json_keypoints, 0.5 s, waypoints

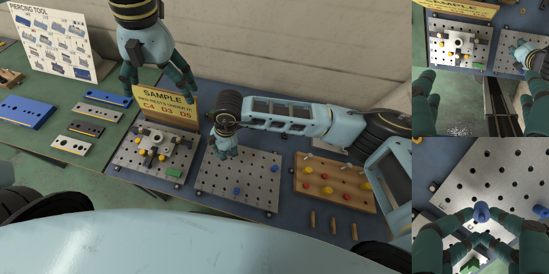R 364 -9 107, -3 -2 -100, -81 -58 4, 16, tips 19 -14 130, 19 18 131, -19 5 127, -19 -6 128. L 362 143 376, 0 0 -100, 0 -100 0, 112, tips 19 66 131, 19 -66 131, -19 -66 131, -19 66 131. Base. Camera 119 11 633, 48 7 -87, 15 -99 0
{"right": {"points": [367.8, -6.1, 226.5, 378.8, 1.8, 106.0, 349.9, -19.0, 107.2], "thumb": [18.6, -14.3, 130.3], "index": [18.6, 17.6, 130.7], "middle": [-18.6, 5.3, 127.5], "ring": [-18.6, -5.7, 127.6]}, "left": {"points": [362.7, 143.2, 495.8, 362.6, 77.4, 375.8, 362.4, 209.1, 375.7], "thumb": [18.6, 66.1, 131.0], "index": [18.6, -66.1, 131.0], "middle": [-18.6, -66.1, 131.0], "ring": [-18.6, 66.1, 131.0]}, "base": [0.0, 0.0, 0.000]}

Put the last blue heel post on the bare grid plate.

{"right": {"points": [376.2, 44.3, 190.1, 382.4, 48.9, 69.9, 365.6, 37.1, 70.3], "thumb": [18.6, -0.2, 124.3], "index": [18.6, -5.5, 120.7], "middle": [-18.6, -6.8, 120.5], "ring": [-18.6, 7.3, 120.5]}, "left": {"points": [362.6, 144.0, 495.6, 362.5, 78.0, 375.7, 362.3, 209.7, 375.5]}}
